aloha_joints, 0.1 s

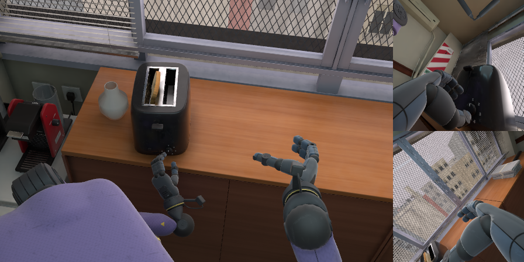R joints 100 38 -37 110 -97 75 -66, 474 -87 488, 2 97 -25, 97 -7 -21, 83, tips 17 -11 104, 26 92 107, 7 92 107. L joints 21 14 -39 89 -100 -115 128, 463 318 41, 61 80 0, 56 -42 -72, 36, tips 17 -15 106, 26 -66 107, 7 -66 107. Torso joints 299. Camera 0 -450 1176, 40 54 -74, 81 -58 2
[0.364, 0.242, -0.680, 1.551, -1.740, -2.000, 2.226, 0.43, 0.017, -0.015, 0.106, 0.026, -0.066, 0.107, 0.007, -0.066, 0.107, 1.745, 0.656, -0.647, 1.916, -1.693, 1.305, -1.146, 1.00, 0.017, -0.011, 0.104, 0.026, 0.092, 0.107, 0.007, 0.092, 0.107, 0.299]

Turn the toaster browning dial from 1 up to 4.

[0.362, 0.239, -0.660, 1.541, -1.739, -1.983, 2.239, 0.44, 0.017, -0.014, 0.106, 0.026, -0.066, 0.107, 0.007, -0.066, 0.107, 1.746, 0.655, -0.647, 1.916, -1.693, 1.305, -1.146, 1.00, 0.017, -0.011, 0.104, 0.026, 0.092, 0.107, 0.007, 0.092, 0.107, 0.299]
